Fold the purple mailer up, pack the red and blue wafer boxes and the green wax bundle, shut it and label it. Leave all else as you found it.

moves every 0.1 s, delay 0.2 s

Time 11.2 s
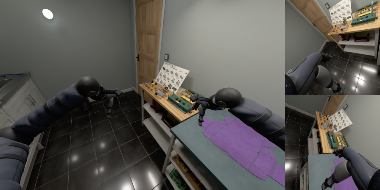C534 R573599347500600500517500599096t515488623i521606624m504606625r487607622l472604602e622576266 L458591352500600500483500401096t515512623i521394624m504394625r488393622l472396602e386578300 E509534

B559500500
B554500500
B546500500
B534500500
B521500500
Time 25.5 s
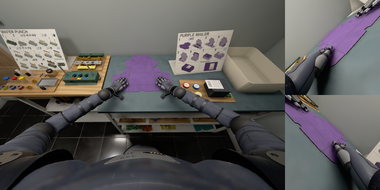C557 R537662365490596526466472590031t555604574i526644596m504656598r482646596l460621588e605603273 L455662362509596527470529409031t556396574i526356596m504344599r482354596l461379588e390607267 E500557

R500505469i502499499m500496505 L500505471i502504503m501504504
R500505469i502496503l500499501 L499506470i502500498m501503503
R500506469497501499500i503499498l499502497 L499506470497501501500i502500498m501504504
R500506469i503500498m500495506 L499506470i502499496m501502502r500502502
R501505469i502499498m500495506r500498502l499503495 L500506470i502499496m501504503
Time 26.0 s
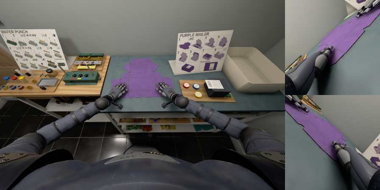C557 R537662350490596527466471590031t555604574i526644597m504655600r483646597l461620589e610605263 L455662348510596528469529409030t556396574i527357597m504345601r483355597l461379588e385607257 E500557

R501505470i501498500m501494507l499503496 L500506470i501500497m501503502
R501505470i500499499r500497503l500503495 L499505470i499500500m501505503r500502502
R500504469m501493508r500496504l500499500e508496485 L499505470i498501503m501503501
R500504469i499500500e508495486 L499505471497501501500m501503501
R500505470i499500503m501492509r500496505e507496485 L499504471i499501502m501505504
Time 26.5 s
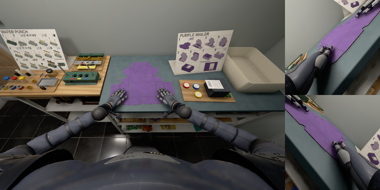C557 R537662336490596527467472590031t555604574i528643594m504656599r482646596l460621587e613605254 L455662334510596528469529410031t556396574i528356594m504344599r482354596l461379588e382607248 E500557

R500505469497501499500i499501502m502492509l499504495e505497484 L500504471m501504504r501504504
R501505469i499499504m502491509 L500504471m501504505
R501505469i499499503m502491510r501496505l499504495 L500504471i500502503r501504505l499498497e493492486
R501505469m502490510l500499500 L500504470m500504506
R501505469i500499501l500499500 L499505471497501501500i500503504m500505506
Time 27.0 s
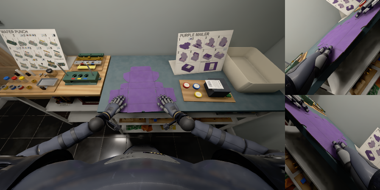C557 R537662319491596527467471590031t555604574i527645595m504655600r482645597l460622587e617602243 L455662318510596527468529410031t556396574i526355594m505345598r482354595l461379587e379604236 E500557

R500505470i500497503m501490510l500499500 L499505472m500505507r501505505l500498498
R500506479i500496504m501490510r501496504l500503495 L500504480i501503504r501505506
R501506490i500499500 Li501503504m501506507r501505506l500500499
Ri500500499m502490510 L499505498i501504504m501505506r501505506l500500499
R501507498496500499500m502490510r501498502l499503496 Li501504505
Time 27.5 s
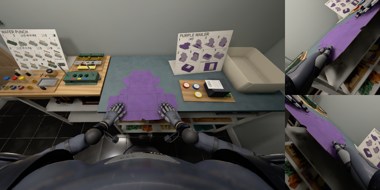C557 R537662308491596528468471590029t555604574i526643598m504653601r482644598l461620589e618601236 L456662307510596528467529410031t556396574i526355595m504345599r482354596l460377586e377602230 E500557

Ri501500498 Li501504504m501506506r501505505
Ri501500498 Li501503503m501506507
R501506497i501500498r501498502
R500506493496501499500i501500498m502490511 L498506497496501501500i501503503m501506507
R499506489496502499500i501500497 L497506495496502501500i502502502m501506507
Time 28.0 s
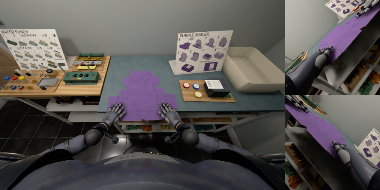C557 R537662307490595528468470590029t555604574i527643598m504653602r482644598l461621588e618601235 L455662307510595528467530410030t556396574i526357597m504346600r482355598l460378585e377601229 E500557

R499506486496503499500i501501496r501498502 L497506494496503501500
R498506486496503499500i500500498m501490510 L497507494496503501500i501502501m501506507
R499505490i500501498m501491510 Li501502501m501507507
R500505495i500500501m501490510l500499501 Li501502500
R501505498496500499500i500500502l500502497 Li501501500
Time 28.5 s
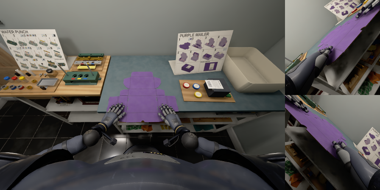C557 R536662303491596528472471591030t555604574i527644594m504655601r483645597l460621588e617602231 L455662305512595528464530412030t556396574i527357598m504346601r483356598l460378585e375599229 E500557

Rm502490510 Li502501499
R501504498i499499502m502489511r500497504 L499505497i501502500m501507508r501503504
R501497498m501488512 L499497498
R501488499m501487512 L499488499m501508509
R500482500 L499482500i499501502
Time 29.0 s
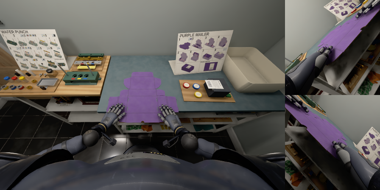C557 R536662302492596528472471591031t555604574i527645596m504655600r483645597l461621588e617602231 L455662305511595528464530412030t556396574i528357596m504345600r483355597l460378585e375599229 E500557

R500479503m500492507r499502498e506493512 L502479500i499500502m500505505r499499498
R496479518m499502499r499503497e500501521 L516486490m499496496r499497496
R491481534499501500500m499508493e491511529 L533497477499499501500m499494493
R488482543498502500500m499510491 L542503471i500498499m499494493
R488482544m499507492r500502498 L543503470500498500500e535534480
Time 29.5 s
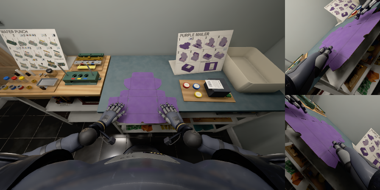C557 R535652307493597525472474592025t555604574i526644597m505644611r482645598l461621588e618601240 L459654301510596525464527411026t556396574i527358598m505351607r483356599l460378585e377601229 E500557

R488482544499502499500m500504496 L543503470e538530478
R488482543 L543503470500498500500e540527476
R487482543499502500500 L542504470500498500500
R488482543 L540504472
R488482543499501500500 L527502482500499500500
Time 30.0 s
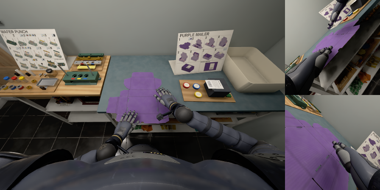C557 R529643328494597523474477594030t555604574i526644597m505654602r482646597l461621588e610607255 L480656287509596525467526410029t556396574i527356597m504347602r482356598l460378585e393614220 E500557

R488482544499502500500
R487482544 L500501499
R487483544499502500500e478494536
R488483543e478491535
R488482543500502500500e476490533
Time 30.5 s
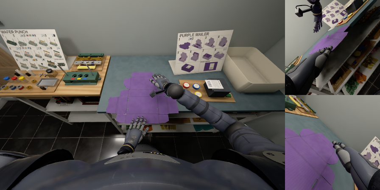C557 R521633354495598520477479595030t555604574i526644597m505653602r482646597l461621588e595608279 L491657279509596525468526409029t556396574i527356597m504347602r482356598l460378585e404619212 E500557

R489482543500502500500
R488482543499502500500
R487482543
R488482543500501499500
R489482543500502499500
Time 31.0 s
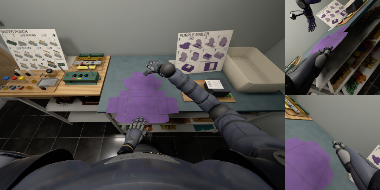C557 R516624375496598518480481596030t555604574i526644597m505653602r482646597l461621588e583603294 L491656279509596525468527409029t556396574i527356597m504347602r482356598l460378585e404619212 E500557

R489483541500502500500
R492489526
R497496509
hold
hold
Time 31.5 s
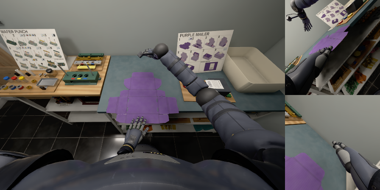C557 R510616395497599517482483597030t555604574i526644597m505653602r482646597l461621588e569593306 L491657279509596525468526409029t556396574i527356597m504347602r482356598l460378585e405619212 E500557

hold
hold
R499501501
L500500501
R500500501
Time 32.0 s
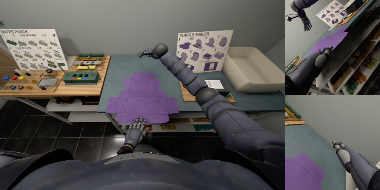C557 R510616396497598517482482597030t555604574i526644597m505653602r482646597l461621588e569593306 L491657279509596525468526409029t556396574i527356597m504347602r482356598l460378585e404619212 E500557

hold
hold
hold
Rt503497498i499494507m499492508r501495505l502497504
Ri498496505m499488511r503490511l505492508
Rt503496498i497493507m499488511r503489511l504493507
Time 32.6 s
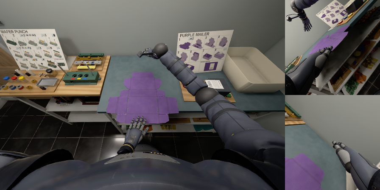C557 R509616396497598518482482597030t555604574i526644597m505653602r482646597l461621588e569593306 L491657279509596525468526409029t556396574i527356597m504347602r482356598l460378585e404619213 E500557

Rt510494498i498489510m499487510r501488510l502495505
Rt514492498i500489509m499487509r498488509l501495504
Rt517490497i504488509m497486508r494487509l501494505
Rt517489497i505487508m498486507r495486508l501494504
Rt517488496i503487507m499486506r497486507l501493504
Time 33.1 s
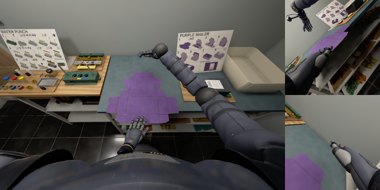C557 R509616396497598518482482597020t565597571i524631610m503634619r484628613l465612597e569593306 L491657279509596525468526409029t556396574i527356597m504347602r482356598l460378585e404619213 E500557

Rt517487496i500487506m501485506r500486506l501492505
Rt515487496i499487505m501485505r502486505
Rt513487496i499486505m501485504r502486504
Rt509488498i499486504m501485503r502485503
Rt507490498i498486503m500485502r502485503
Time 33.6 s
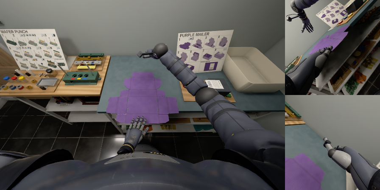C557 R510616396497598518482482597016t593577565i527608621m502609630r481604625l467599605e569593306 L491657279509596525468526409029t556396574i527356597m504347602r482356598l460378585e404619213 E500557

Rt506491498i498486502m500485501r502485502
R500499499t506490497i498486501m500485500r502485501
R501499499t506491497i499486500m501485499r502485500
Rt505491497i499486499m501485498r502485499
R500500500t505491496i499486499m501485497r502485498
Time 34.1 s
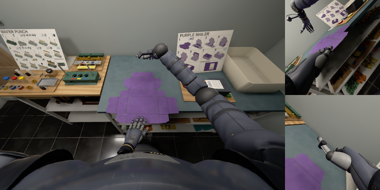C557 R509616396497598518482482597009t603563562i525588625m502587632r484582629l467599605e569593306 L491657279509596525468526409029t556396574i527356597m504347602r482356598l460378585e404619213 E500557

Rt504492496i498486498m501486497r502486497
Rt505491496i498487497m501486496r502486496
R497505509t505491495i498487496m501486495r502486495 L499505500
R493516525t504491495i499487495m500487494r502489496 L500512500
R489524537i499488495m500487493r501493496 L500516500
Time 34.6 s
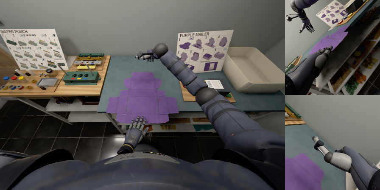C557 R510616396497598518482482597000t611550556i522565623m504564628r487559626l467599605e569593306 L491657279509596525468526409029t556396574i527356597m504347602r482356598l460378585e404619213 E500557

R487526540t501498497i499488494m500488493r501496497 L499516500
R490520532t501500497i499489493m501491493r500497497 L499513499
R496510515i499489493m501494494r500497497
Rt500501498i499490493m500496495r500497497
R501499500t500501498m500497495r501497497 Lm500502503
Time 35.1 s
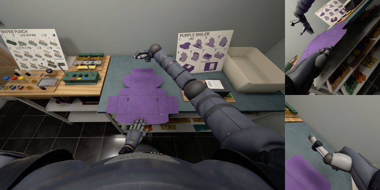C557 R505627413497599517482483597000t615542550i520544613m505543616r489546619l467599605e552585312 L491664279509596525468527409030t556396574i527356597m505345600r483355597l460378585e405619212 E500557

Rt500501498m500498496r501497497 Lm500502503
Rt500501498m500498496r500498497 Lm500503504
Rt500501498m500499496r500498497
Rt500501498m500499496r500498497
Rt500501498r500498496
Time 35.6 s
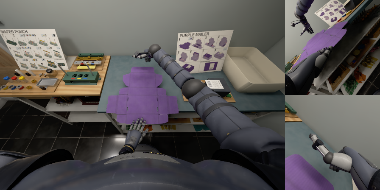C557 R505627413497598517482482597000t615543547i520536608m505539610r490542614l467599605e552586312 L491664279509596525468527409030t556396574i527356597m504345601r482355597l460378585e404619212 E500557

R500507499r500498496
R501520499r500498496
R501531498499501500500r500498496
R502534498r500498496
R501529495r500498496
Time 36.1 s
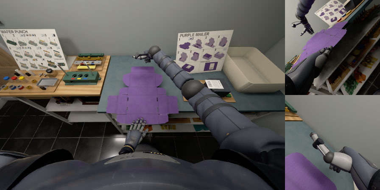C557 R505632413497598517482482597000t615544545i520536607m505538606r490538608l467599605e551588311 L491664279509596525468527409030t556396574i527356597m504346601r482355597l460378585e404619212 E500557

R501521489r501499496e508512493
R501511483
R501505479 Lm500503503
R500500481 L500497499
R500496489 L498489498499501500500e495498503
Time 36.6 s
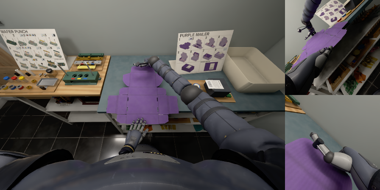C557 R505644408497599517483483597000t615544545i520536607m505538606r490536602l467599605e553593308 L491664279509596525468527409030t556396574i527356597m504346601r482355597l460378585e404619212 E500557

R500495497 L497481505e494500509
Ri500499500 L496477522499502501500m501500500
R500499501 L494477533496504502500m500498498
L489479534492507504500
L485482530490510506500
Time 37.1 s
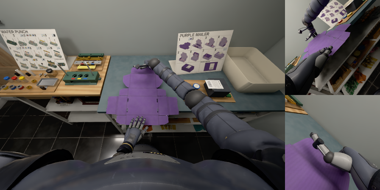C557 R505643403497599517483483597000t615544545i520536608m505538606r491536602l467599605e558597306 L490657282509597524466526409029t556396574i527356597m504349604r482355597l460378585e403620217 E500557

L483483528489511507500
L483483528488512506500e487492556
L483483527488512506500e488488555
L484485527488511506500
L486488527489510506500
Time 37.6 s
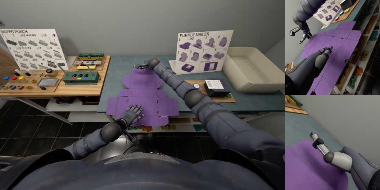C557 R505642403497599517483483597000t615544545i520535608m505538606r491536602l467599605e558597306 L481646300500600504447503415029t556396574i527356597m504347602r482355597l460378585e396618248 E500557

L490494526492507504500
L495505523496504502500
L498515518
L500520510499500500500
L500521502
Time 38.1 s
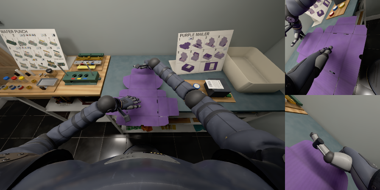C557 R505642403497599517483483597000t615544545i520535608m505538606r491536602l467599605e558597306 L475644313491599490436487424029t556396574i527356597m504347602r482355597l460378585e395614262 E500557

L499520499
Rr499499499 L498517498
hold
Ri500500499r499498498 L499508498i500499499
Rr500498498 Li500499499
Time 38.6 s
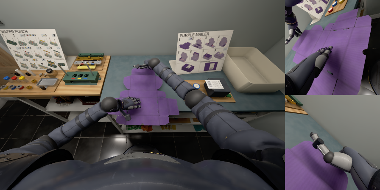C557 R505642404497599517483483597000t615544545i520535608m505538606r490536602l467599605e558597306 L475652315493599492436489424032t556396574i527356596m504342596r482354596l460378585e395615259 E500557

Lm501505507
Rr501499499 Li500501501m501506507r500502502
Rr501500500 Lm501508510r500502503
Ri500500501r501501501 L499506499m501510511
R500501501r500501502e499495499 Li500501500m501508510r500502503e504495502
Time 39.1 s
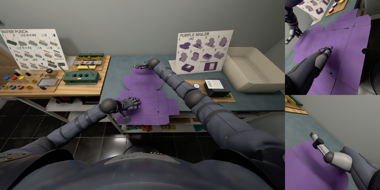C557 R505642404497599517483483597000t615544545i520535607m505538606r490535601l467599605e558597306 L475653315494600493436491424033t556396574i527355595m504342596r482354596l460378585e395615258 E500557

Rr500502502e497490498 L499507499i499501501m501509510e504491500
Re496488498 L499507499496500503500i500501501m500509511r500502502e505488499
Ri500500499r499501499e495487498 L499507498m500510512e505487499
Rr500499499e494485497 Lm500511512e505485499
Ri500499498r500499499e494485498 Lm500511512e505485499
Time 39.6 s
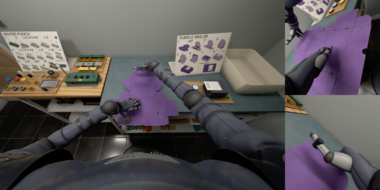C557 R505648404497599517483483597000t615544545i520535608m505538606r490537603l467599605e556598305 L475659315494600494436491424031t556396574i527356596m504343597r483355598l460378585e395616257 E500557

Rr500498499e494485498 Lm500512512r500501501e506486499
R500500500r500499499e494487498 Lm500513514e506488500
Ri500499500e496490499 L498507498e505491501
Ri500500501 L498507497e504495503
Ri500500502r500499499 Lm500515515
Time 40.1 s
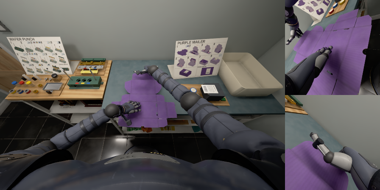C557 R505657403497599517483483597000t615544545i520535606m505538606r490536602l467599605e552599305 L475667315494600494436492424031t556396574i527357597m505344599r482356598l460378585e396617255 E500557

hold
Lm501516515r500500499
Ri500500499 Lm501516515
Rr500500499 Lm501516515r500499499
R500496498
R500480487
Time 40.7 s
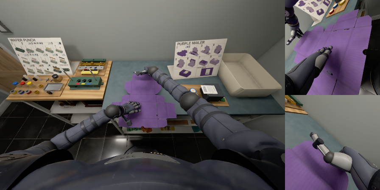C557 R505658403497599517483483597000t615544545i520535608m505538606r490535601l467599605e552599304 L475668315494600494436492424030t556396574i527357597m504345600r482356598l460378585e396617254 E500557

R500465476499500500500 Lm500516516
R499458470497499499500i500499499r501500500
R496458470496499499500i500498498r501500501
R491459470495498499500i499497498 Lm500517516
R488461470494497499500r500499500e510493503 Lm501517516
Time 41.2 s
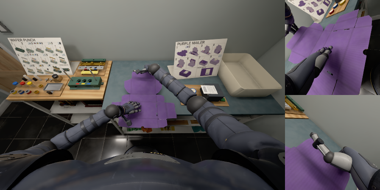C557 R505645395498599515483484597000t615544545i520536608m505538606r490536601l467599605e562602301 L475668315495600494436492424030t556396574i527357597m504345600r482355597l460378585e396617254 E500557

R486463467494497499500e507492505 Lm501518516
R487466464494497499500
R487471460494497499500i501499499 Lm500518517
R487474458494497498500i501500499
R487479456493497498500i501501499
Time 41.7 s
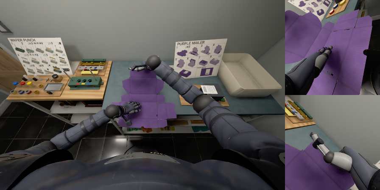C557 R499624374499600505478494597000t615544545i519534607m505538606r491536602l467599605e568600302 L475667315495600495436492424030t556396574i527357597m504346601r482355597l460378585e396617254 E500557

R487485463494498499500
R489498495498499500500i500501500
R491510527502501501500
R493518541504502501500i499499501
R493521541505502501500i499498501
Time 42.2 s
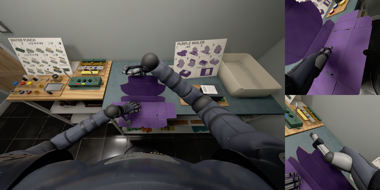C557 R494616359500600499474501597000t615544545i520536607m505538606r491536602l467599605e566600302 L475667316495600495436492424030t556396574i527357597m504346601r482355597l460378585e396617255 E500557

R493524539506503501500i499496500
R493527537506503501500i499496499e487498503
R493530535506502501500i500497498
R494529531505502502500i501499497 L497506498
R496518519504502501500i501503500 L499499500
